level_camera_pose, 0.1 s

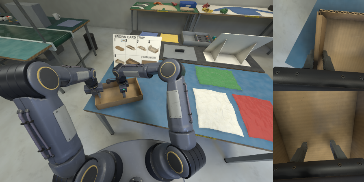R -102 610 465, 0 100 0, -26 0 97, 60. L -287 594 415, -5 100 -1, 96 6 26, 20. Base. Camera 625, 0 78 62, 100 0 0
R475653366500600500474500597060 L428649354495600499596506526020 B500500500

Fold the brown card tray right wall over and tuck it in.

R475655366500600500474500597061 L428649354496600499596504526011
